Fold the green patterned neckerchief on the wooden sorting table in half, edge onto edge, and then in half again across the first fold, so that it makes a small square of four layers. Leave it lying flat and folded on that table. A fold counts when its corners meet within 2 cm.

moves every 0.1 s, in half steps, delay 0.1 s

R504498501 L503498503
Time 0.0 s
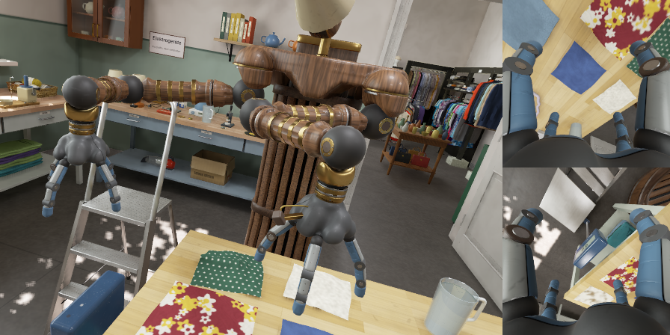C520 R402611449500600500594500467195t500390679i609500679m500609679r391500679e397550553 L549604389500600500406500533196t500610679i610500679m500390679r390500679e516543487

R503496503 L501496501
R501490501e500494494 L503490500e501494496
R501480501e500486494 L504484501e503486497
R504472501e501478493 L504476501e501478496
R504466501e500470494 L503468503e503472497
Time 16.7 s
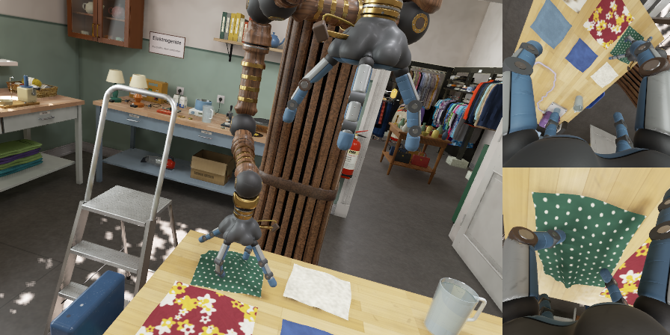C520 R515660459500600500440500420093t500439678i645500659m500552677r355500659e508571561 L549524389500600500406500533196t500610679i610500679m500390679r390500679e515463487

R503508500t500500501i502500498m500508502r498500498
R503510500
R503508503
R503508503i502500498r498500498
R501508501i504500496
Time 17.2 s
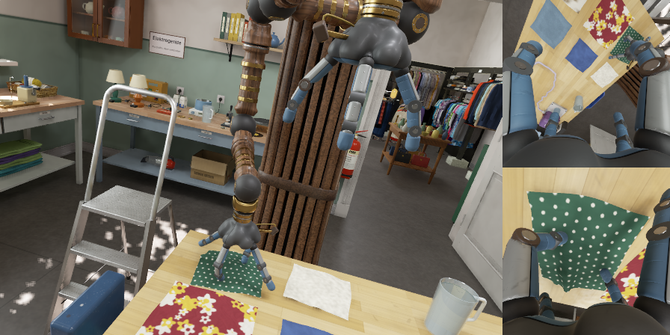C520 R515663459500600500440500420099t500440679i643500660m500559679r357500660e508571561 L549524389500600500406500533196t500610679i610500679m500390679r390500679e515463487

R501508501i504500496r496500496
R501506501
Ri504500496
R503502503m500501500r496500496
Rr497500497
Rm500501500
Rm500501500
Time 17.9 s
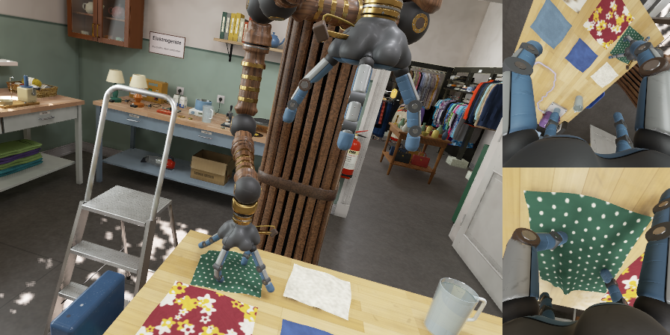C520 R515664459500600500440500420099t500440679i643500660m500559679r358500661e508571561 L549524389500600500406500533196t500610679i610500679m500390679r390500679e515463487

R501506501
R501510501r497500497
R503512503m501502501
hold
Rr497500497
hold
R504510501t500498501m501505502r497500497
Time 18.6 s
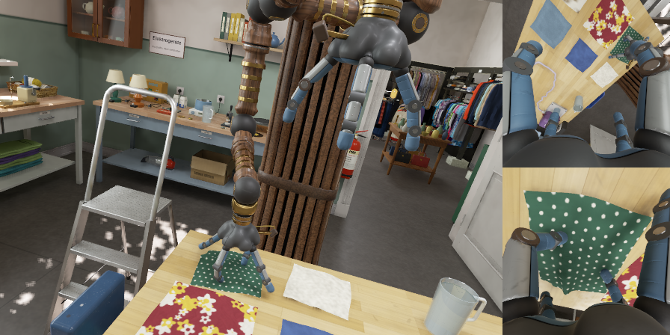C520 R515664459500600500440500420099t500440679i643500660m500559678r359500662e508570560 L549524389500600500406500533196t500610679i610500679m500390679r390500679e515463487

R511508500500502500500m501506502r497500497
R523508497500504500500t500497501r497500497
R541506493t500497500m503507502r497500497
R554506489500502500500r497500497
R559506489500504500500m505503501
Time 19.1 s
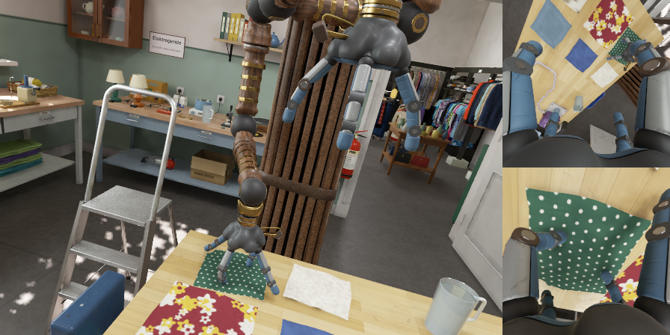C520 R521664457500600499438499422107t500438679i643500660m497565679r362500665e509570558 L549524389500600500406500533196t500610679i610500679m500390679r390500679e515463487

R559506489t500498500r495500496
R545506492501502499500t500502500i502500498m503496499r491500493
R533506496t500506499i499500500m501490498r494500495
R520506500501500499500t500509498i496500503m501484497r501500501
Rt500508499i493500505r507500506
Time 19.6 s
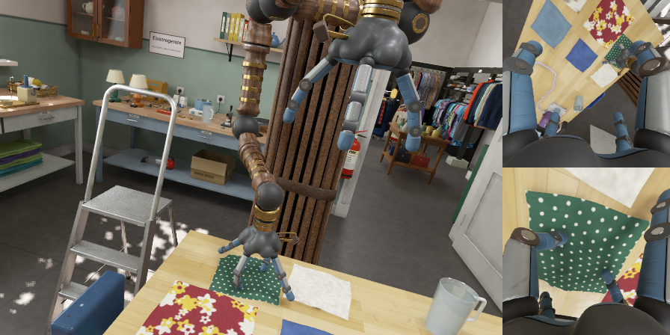C520 R531665454500600500436500423096t500443677i638500664m500559678r358500662e510570554 L549524389500600500406500533196t500610679i610500679m500390679r390500679e515463487

Ri494500504m500492499r509500507
Rt500503501m500498501
Ri503500498r503500502
Ri507500495m500501501r499500499
R491504508t500498501i508500494m500503501r496500497
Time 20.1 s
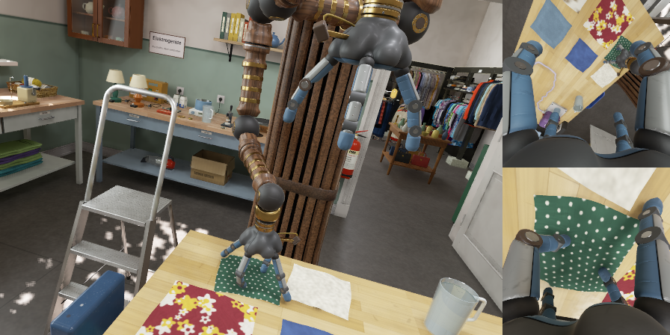C520 R532665454500600500436500423084t500448678i630500670m500551677r367500668e510570554 L549524389500600500406500533196t500610679i610500679m500390679r390500679e515463487

R483504517t500493501i507500495m500508501r491500493
R469504528500502500500t500489501i514500489m500512501r490500491
R454504539t500489501m499512501r491500492
R445504549499502501500t500491500i509500493m498510501
R439506552500504503500t500494500i505500496m498508501
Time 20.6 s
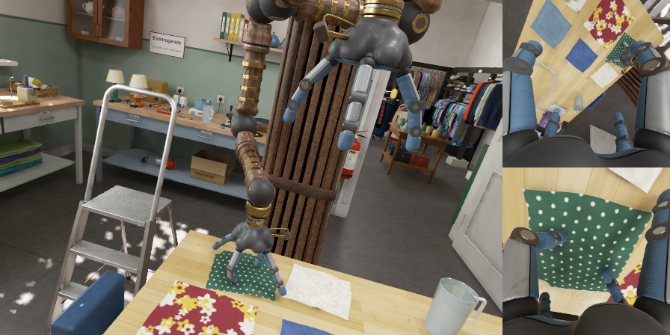C520 R522664462501600499436500424106t500437679i643500660m501562678r355500658e508571563 L549524388500600500406500533196t500610679i610500679m500390679r390500679e515463487

R437506553501504501500m498506501
R437506553
R437506553501502501500t500501501m498498501e483496545
R437506553501504501500t500506500i499500501m498491500r504500504
R437506553t500511499i495500504m499484498r507500506
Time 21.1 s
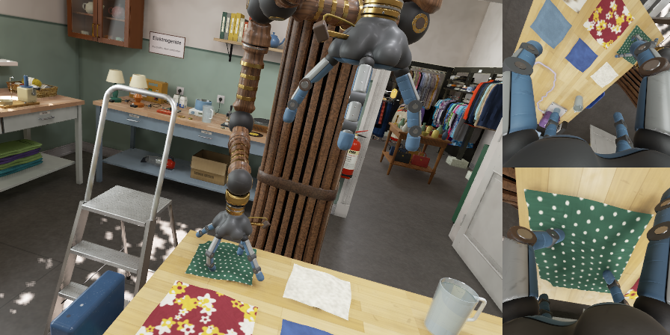C520 R506664474500600499434500425107t500436679i644500660m501563678r355500658e504570577 L549524389500600500406500533196t500610679i610500679m500390679r390500679e515463487

R437506553501504501500t500511498i492500507m499485497
R437504553t500507499i491500507m499491499r508500506
R439504552501502501500t500497501i506500494m499508502r494500495
R442502549t500489502i509500492m500514502
R447502546500502503500t500487502m499516502
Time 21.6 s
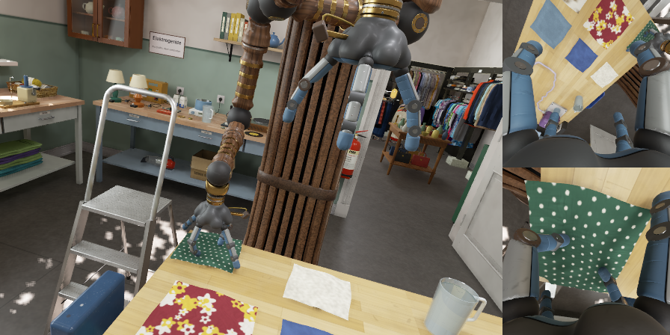C520 R489665487501600500432500427093t500441678i642500661m501554677r357500660e503568588 L549524389500600500406500533196t500610679i610500679m500390679r390500679e515463487

R460504537t500490501m498514502
R472504525501502501500t500493501m498511502
R486504517m498509502
Rm498505501
R500506506t500503500i498500502m498495500r501500501
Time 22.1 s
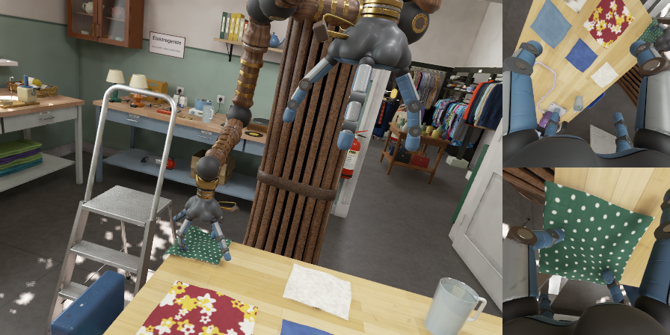C520 R483664492500600500431500428111t500433679i646500657m501564679r354500658e503567592 L549524389500600500406500533196t500610679i610500679m500390679r390500679e516463487

Rt500508499i493500506m499489499r505500504
Rt500510498m499487498r508500507
Rt500508499i492500506r508500506
Rt500505500i492500506m499495500r508500506
R503502503500500500500i492500506r507500505
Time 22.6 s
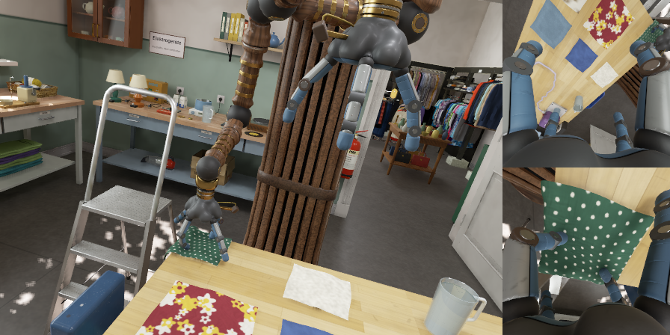C520 R483665493500600500431500428092t500441678i637500665m500552677r364500665e503567591 L549524389500600500406500533196t500610679i610500679m500390679r390500679e515463487

Ri492500505m500500501r506500504
Ri496500502m500501501r503500502
Ri502500499r499500499
Rt500501500i506500496r496500497
Ri507500495m500502501r494500496
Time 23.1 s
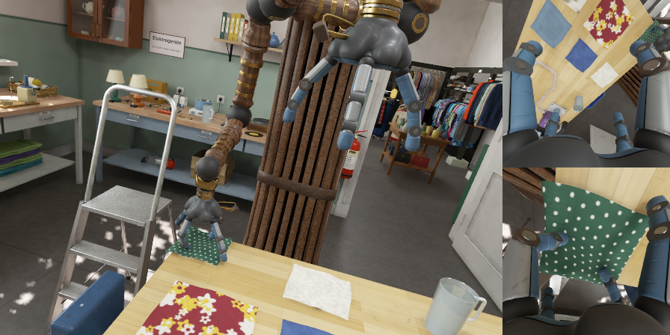C520 R483665493500600500431500428090t500442678i633500668m500552677r367500668e503567591 L549524389500600500406500533196t500610679i610500679m500390679r390500679e516463487

Ri506500495r494500495
Ri506500496r494500496
R500504503t500500501i505500497r496500496
R499504504500502500500i503500498r497500497
R494504506500506500500i502500498r498500498
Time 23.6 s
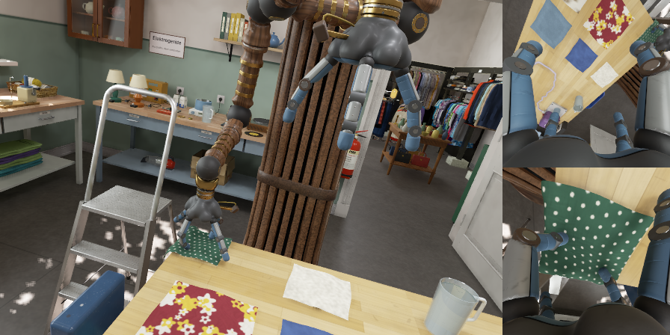C520 R483664493500600500431500428090t500442679i642500661m501552678r361500664e503567591 L549524389500600500406500533196t500610679i610500679m500390679r390500679e516463487

R491504508500510500500i502500498r495500495
R489504511499512501500t500501500
R489504511500510503500r494500495
R490506510501508501500
R501506501500502500500i504500496
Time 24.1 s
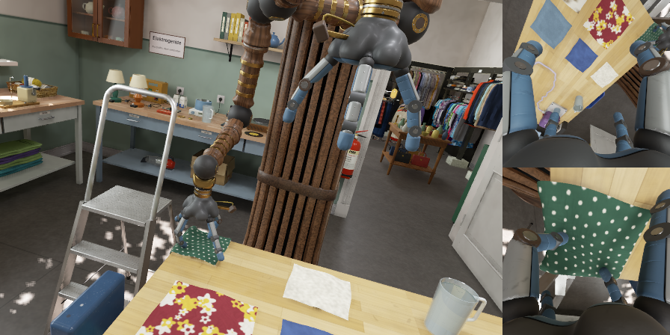C520 R480664494501600500424501435091t500442679i641500662m502552678r358500661e503567592 L549524389500600500406500533196t500610679i610500679m500390679r390500679e516463487

R514504497499496501500
R527504490500492503500
R534504483501490501500
R534504483500490500500
R528504489500492500500
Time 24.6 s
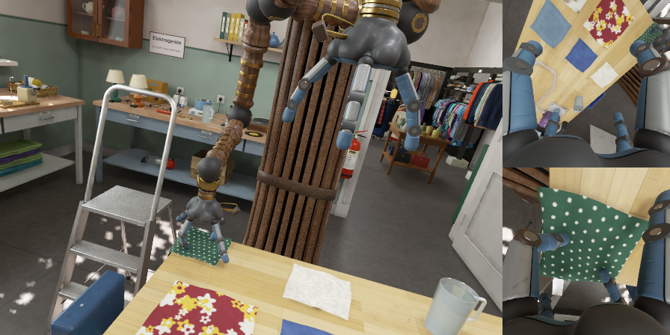C520 R485664491500600500429500430090t500444678i639500663m498553678r355500659e503567590 L549524389500600500406500533196t500610679i610500679m500390679r390500679e516463487

R518504493
R510504499
hold
hold
hold
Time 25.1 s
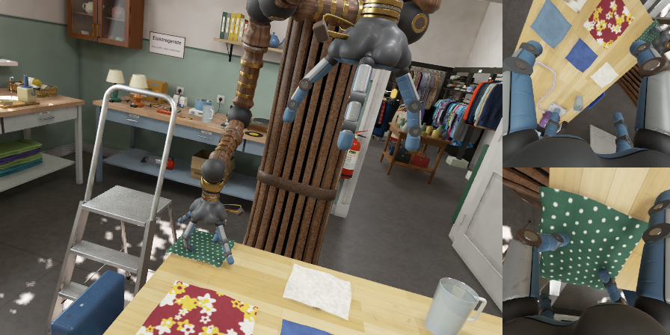C520 R487664490500600500430500429090t500444678i639500663m498554678r355500659e503567589 L549524389500600500406500533196t500610679i610500679m500390679r390500679e516463487

R504504501500498500500
hold
hold
hold
hold
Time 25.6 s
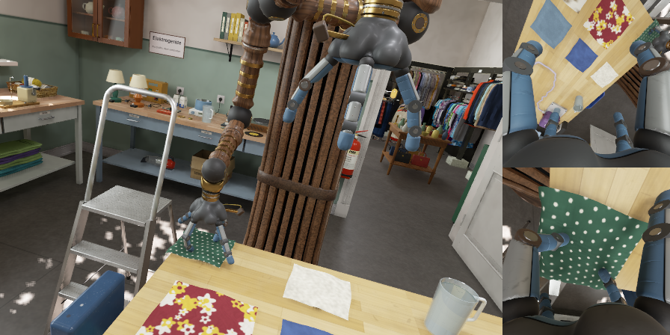C520 R487664490500600500430500428090t500444678i639500663m498554678r355500659e503567589 L549524389500600500406500533196t500610679i610500679m500390679r390500679e516463487

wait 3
R504486501
R506466506497498500500e491496514
R508444517490494504500t500498500i507500494m500504501r499500498
R513432533484490507500t500493500m500510501
R514442537484488507500i503500497r498500498
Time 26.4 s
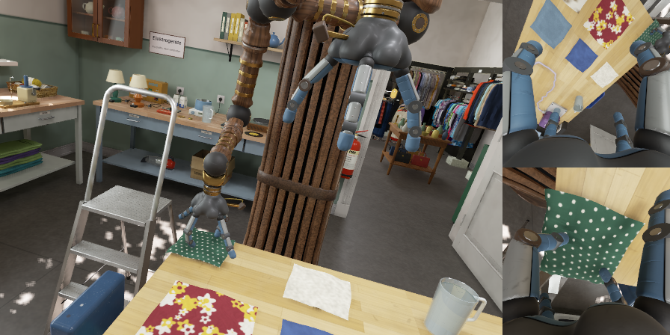C520 R488656492498600496433495426094t500442679i642500662m500556679r356500660e501564600 L549524388500600500406500533196t500610679i610500679m500390679r390500679e516463487

R511462534487492504500i503500497m500506500r495500496
R508482520493496501500r495500496
hold
hold
hold
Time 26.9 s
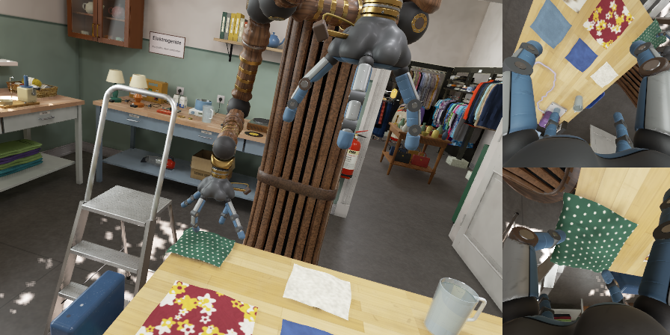C520 R490649497496599488437488424107t500436679i646500658m500563679r355500658e500561608 L549524389500600500406500533196t500610679i610500679m500390679r390500679e516463486

hold
hold
hold
R501498504
hold
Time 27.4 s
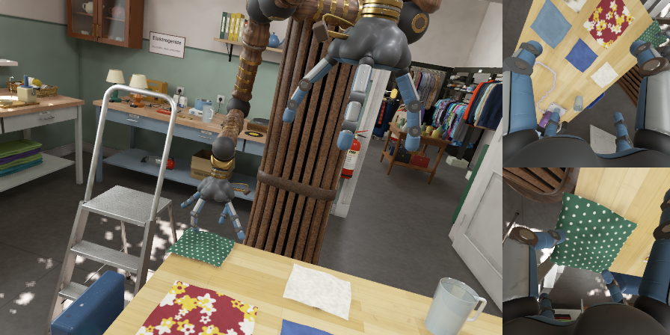C520 R490649497496599488437488424107t500436679i646500657m500564679r355500659e500561608 L549524389500600500406500533196t500610679i610500679m500390679r390500679e515463487

hold
R503500500
hold
R503500506499498501500t500506500m500494500r499500499
R503502514494496503500t500511500m500489500
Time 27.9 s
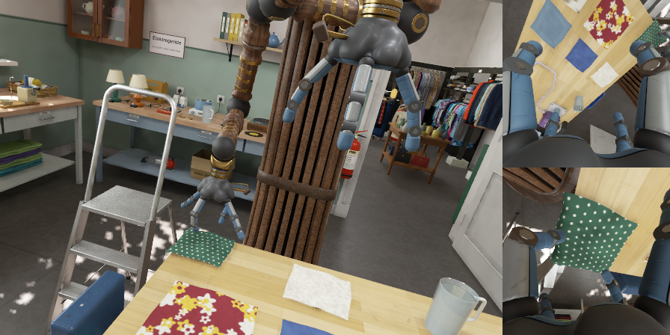C520 R490649497496599488437488424107t500436679i646500657m500563679r355500659e500560609 L549524388500600500406500533196t500610679i610500679m500390679r390500679e516463487

R504506527490492504500t500501500m500498500
R504512541484488507500t500507499i497500502m500489498r500500499
R505516554477486508500t500503500i500500501m500497500r498500498
R505522565474484508500t500505500i501500500m500495500e480442588
R505528565473482510500t500502500m500496500
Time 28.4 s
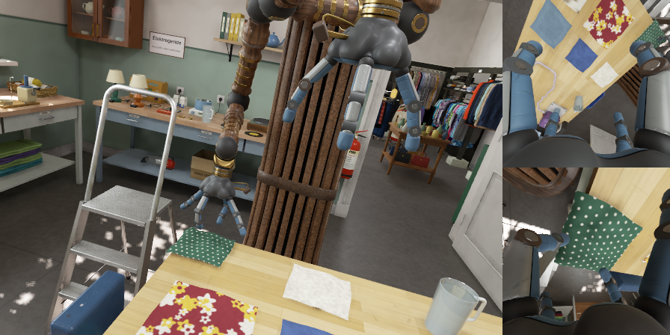C520 R490652507493596474445474420086t500447679i645500658m500553678r358500661e497550626 L549524389500600500406500533196t500610679i610500679m500390679r390500679e516463487

R504532555473480510500t500510497i495500504m500484496r499500499
R504536541473480510500t500502499i499500501m500497499r497500497
R501538527473480510500t500499501i503500497m500503501r496500496
R501544513473480510500i505500496r495500496
R500552500473482510500i504500497
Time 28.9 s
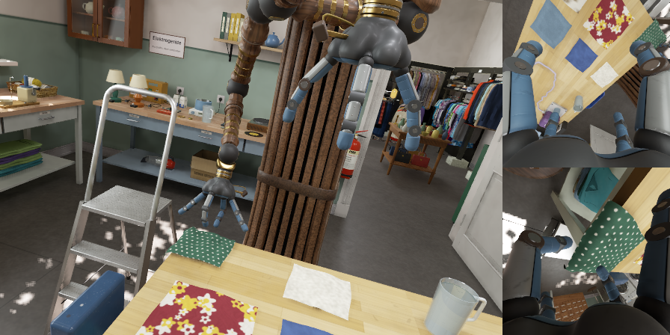C520 R490662517491586450464451421079t500450678i644500660m500548678r358500661e496541637 L549524389500600500406500533196t500610679i610500679m500390679r390500679e516463486

R496548482480486508500
R490532462i501500499m500501500
R489516455
R493506462500500500500
R493498470
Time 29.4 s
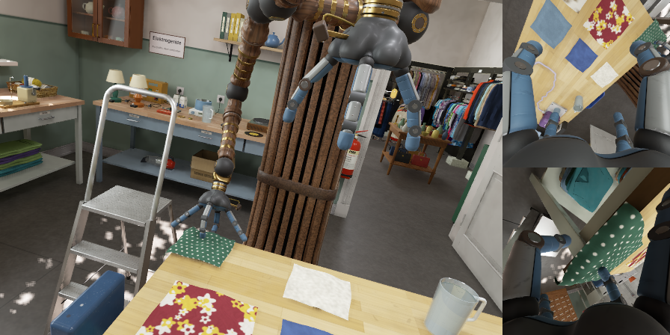C520 R488671509492580440473441424083t500448679i645500659m500551679r354500657e495547630 L549524389500600500406500533196t500610679i610500679m500390679r390500679e516463486

R494496477i502500498
R499496484
R501498493
hold
hold
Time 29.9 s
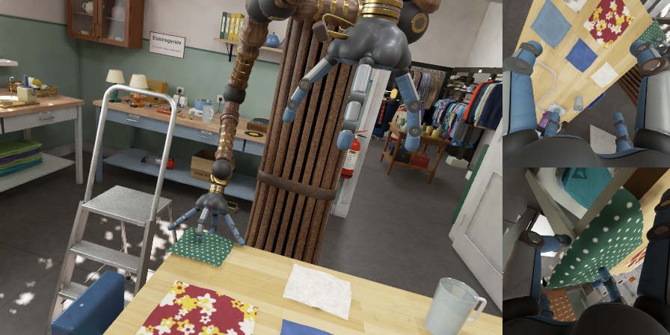C520 R487671504492580440473441424083t500448679i644500659m500551679r354500657e493549627 L549524389500600500406500533196t500610679i610500679m500390679r390500679e516463487

hold
hold
hold
R501498499
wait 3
R506498517
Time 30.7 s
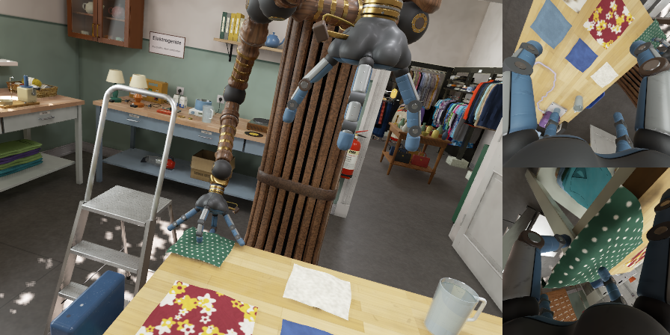C520 R487671504492580440473441424083t500448679i644500659m500551679r354500657e493549627 L549524389500600500406500533196t500610679i610500679m500390679r390500679e516463486

R511496531
R514488543503496500500
R515478547507490501500e467472529
R510472535513482504500e432472517
R504468516518476507500e402478495
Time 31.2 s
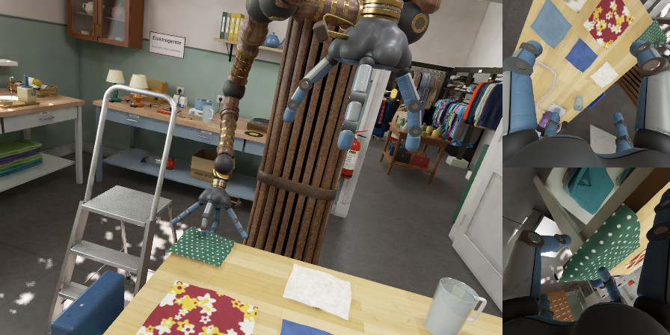C520 R489667514495583444479444420083t500448679i644500659m500551679r354500657e488543634 L549524389500600500406500533196t500610679i610500679m500390679r390500679e516463486

R501464501521472507500e388482478
R500460494524470507500e391484467
R501458490523472506500e397486456
R499462490523472506500e406490447
R494470486524472507500e416496437
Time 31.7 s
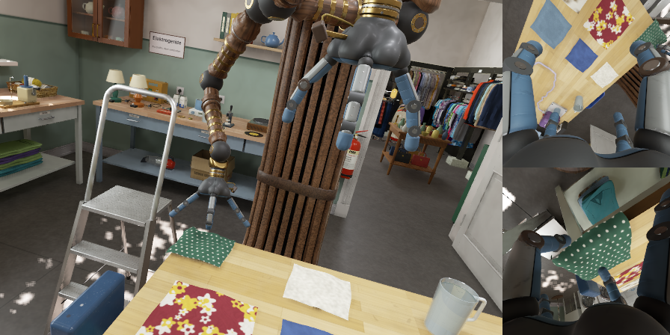C520 R489657513502593462505462408083t500448679i644500659m500551679r354500657e460538625 L549524388500600500406500533196t500610679i610500679m500390679r390500679e516463486

R494476480524472507500
R492484474521470507500
R489492472521470507500
R485498467523472506500
R482502465524474507500
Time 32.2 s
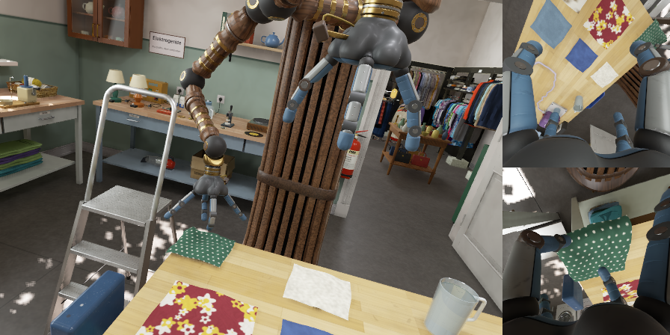C520 R485654507504599483533483407083t500448679i644500659m500551679r354500657e444540605 L549524389500600500406500533196t500610679i610500679m500390679r390500679e516463487

R485506465523472509500e468516405
R489512469521474507500e477516408
R487524473514482506500
R490534479508490503500
R494534489
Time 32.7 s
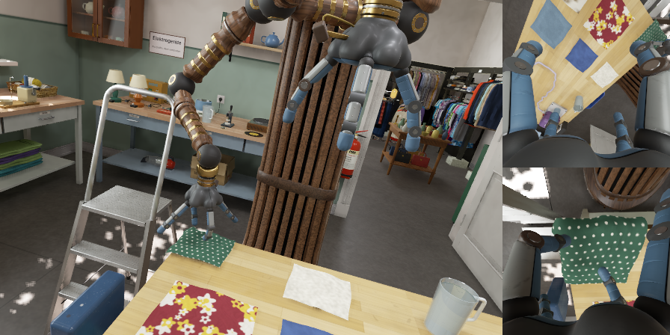C520 R481659499500600500551500414083t500448679i644500659m500551679r354500657e440544584 L549524388500600500406500533196t500610679i610500679m500390679r390500679e516463487

R499526496
R500522500
R503518500
R509510494
R511506489
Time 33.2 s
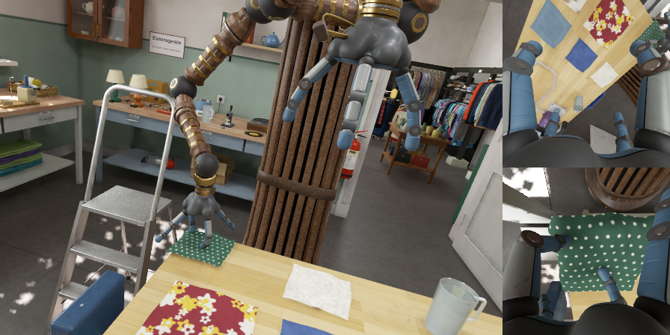C520 R481664498500600500551500414082t500447679i644500659m500550678r354500657e442547582 L549524389500600500406500533196t500610679i610500679m500390679r390500679e516463487

R519506479m500502501
R523506472t500503500m500504502
R524506468m501505502e528524483
R527506468m501507502e542530492
R526506469t500504499e541528490
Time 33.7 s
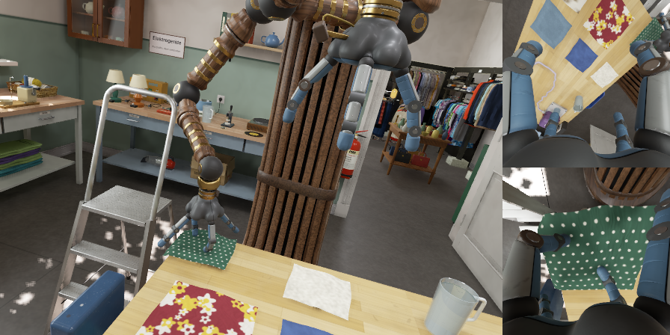C520 R485664491500600501552501414081t500447679i644500659m500547677r354500657e448552578 L549524389500600500406500533196t500610679i610500679m500390679r390500679e516463487

R524506470m500508503
R520506475t500504499m500509503
R514504483m500510503
R509504492m500510503
Rm501511503
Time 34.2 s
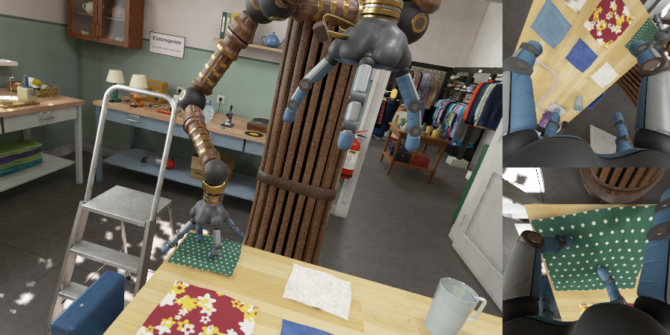C520 R489664485500600500552500414078t500451678i644500659m500549678r354500657e453555575 L549524389500600500406500533196t500610679i610500679m500390679r390500679e516463487

Rt500500501
Rm501511503
Rt500499501
Rm500509503
Rt500498500
Rt500498500
R501496501t500498500
R500484503m500508502
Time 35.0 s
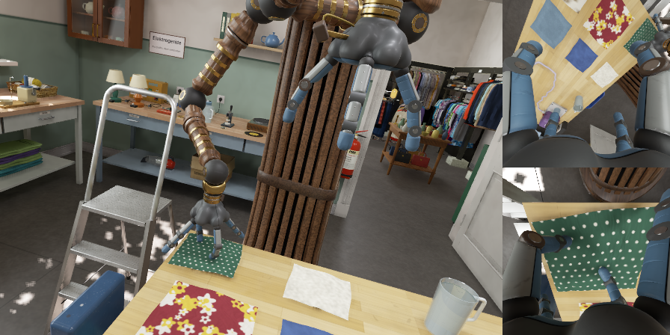C520 R490664485501600499552499414084t500449679i644500659m500553680r354500657e453555576 L549524389500600500406500533196t500610679i610500679m500390679r390500679e516463487

R491474511m500504501
R480468520m500495498
R467480529m500492498
R464498532m500493498e473478521
R473516524e482486510
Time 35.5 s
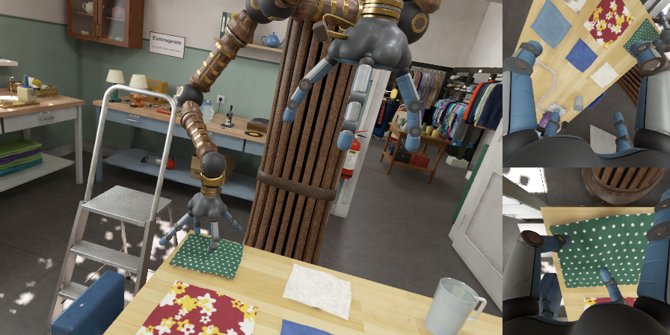C520 R484659490500600500551500414086t500448679i644500659m500554680r354500657e447551581 L549524389500600500406500533196t500610679i610500679m500390679r390500679e515463487

R487528513
R499528504
R503520503
R503510503
R501508504
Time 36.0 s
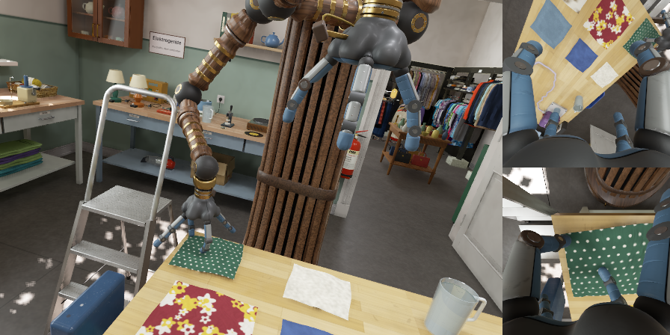C520 R481664492500600500551500414083t500448679i644500659m500551679r354500657e448551581 L549524388500600500406500533196t500610679i610500679m500390679r390500679e516463487

hold
hold
R503496503
R504484501
R510472490
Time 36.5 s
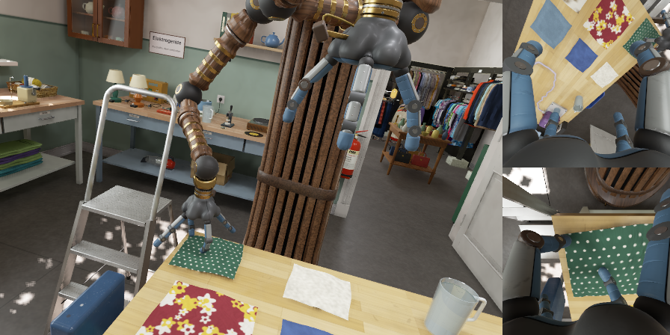C520 R481664492500600500551500414084t500448679i644500659m500552679r354500657e447551582 L549524389500600500406500533196t500610679i610500679m500390679r390500679e516463487

R519468479
R531482469
R531500466e520518463
R523516475
R511524486
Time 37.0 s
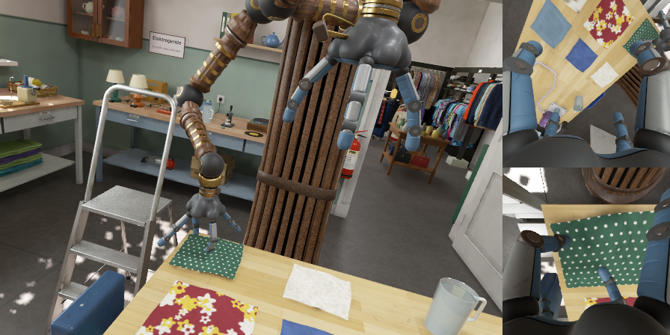C520 R487660485500600501552500414084t500448679i644500659m500552679r354500657e451554575 L549524389500600500406500533196t500610679i610500679m500390679r390500679e516463487

R506524497
R503518503
hold
R500506503
hold
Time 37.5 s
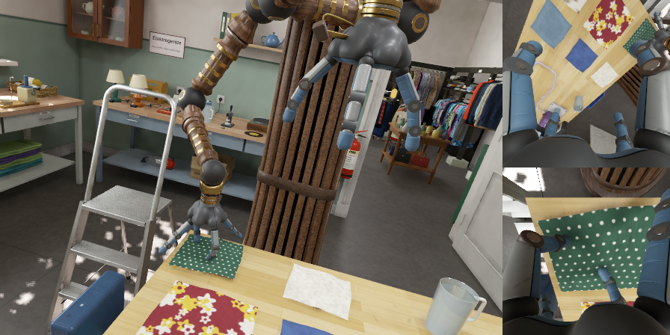C520 R487664484501600500551500414083t500449679i644500659m500552678r354500657e453555575 L549524389500600500406500533196t500610679i610500679m500390679r390500679e515463487

hold
R496506513m500500501
R490506524501502501500
R483506537501504501500
R477506545501506501500
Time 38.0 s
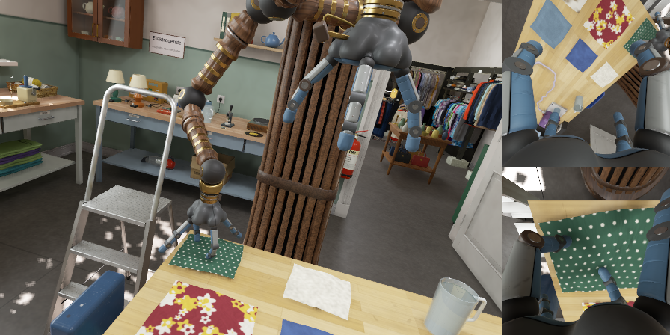C520 R486664486501600499551499414083t500450678i644500659m500552679r354500657e451554578 L549524388500600500406500533196t500610679i610500679m500390679r390500679e516463487

R474506551501506501500m500499501
R473506549501506501500t500498501e480482528
R479506541503506500500m500498501
R487506530t500497501
R493506518t500496501m500497500
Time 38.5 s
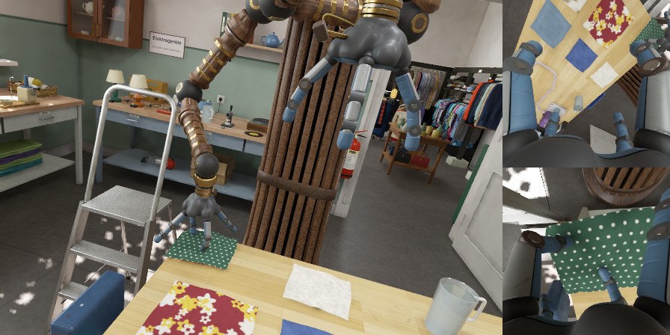C520 R480664497501600499546498411082t500451678i644500659m500553679r354500657e447549587 L549524389500600500406500533196t500610679i610500679m500390679r390500679e516463487

R497506508503502503500t500496501
Rt500496501
R500506506t500496501
hold
Rt500496501
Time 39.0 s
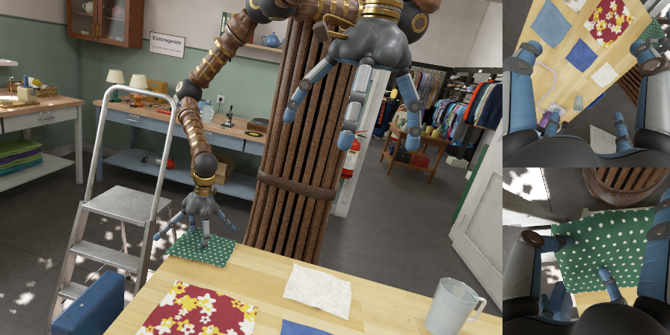C520 R480664498500600499545499411082t500449679i644500659m501551679r354500657e447549587 L549524389500600500406500533196t500610679i610500679m500390679r390500679e516463487

Rm499498500
hold
hold
Rt500496502m499499501
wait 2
R499506507t500496501m498500501
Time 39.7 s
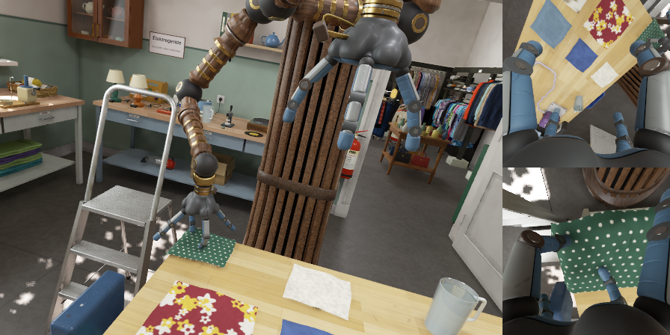C520 R480664498500600500545500411082t500449679i644500659m500550679r354500657e447549587 L549524389500600500406500533196t500610679i610500679m500390679r390500679e516463487

R494508508500502500500
R493508510
R494506508501502501500
Rt500495501m499500500
R497502506
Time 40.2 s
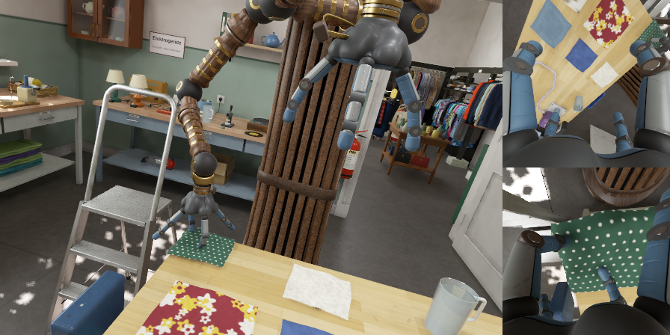C520 R479664499500600499544499410083t500448679i644500659m500551679r354500657e447549588 L549524389500600500406500533196t500610679i610500679m500390679r390500679e516463487

R500488506
R501470504500502500500
R507460504497512500500t500502499
R513460504494522500500t500503499m501500500e507496524
R517466506493528501500t500503499
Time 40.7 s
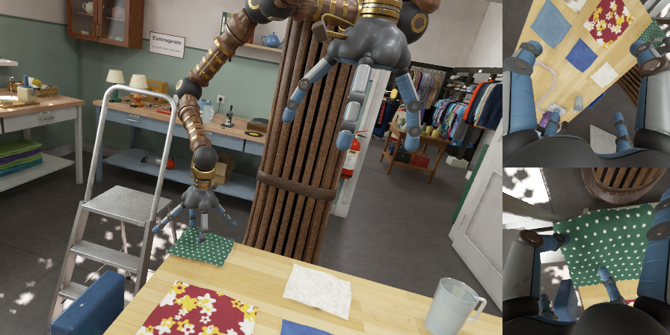C520 R479657500500600497536498407085t500447679i644500659m499551679r354500657e447547593 L549524389500600500406500533196t500610679i610500679m500390679r390500679e516463487

R518472507492532500500t500502500
R524476507492532500500
R527478507492532500500
R528480509492532500500
R528482509492530500500e528504526
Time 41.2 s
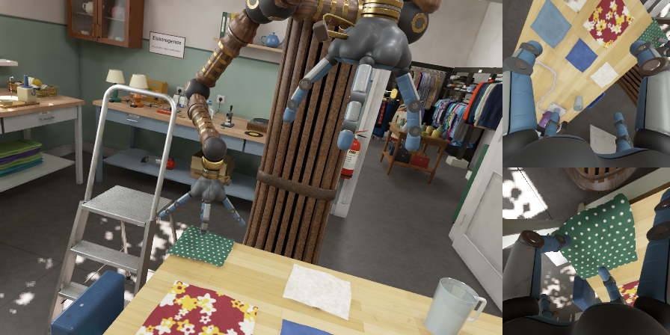C520 R485651501498599490506490401083t500448679i644500659m500551679r354500657e455549603 L549524389500600500406500533196t500610679i610500679m500390679r390500679e516463487

R524486507494524500500
R517492506497516500500
R508496503497508500500
R504498501
hold
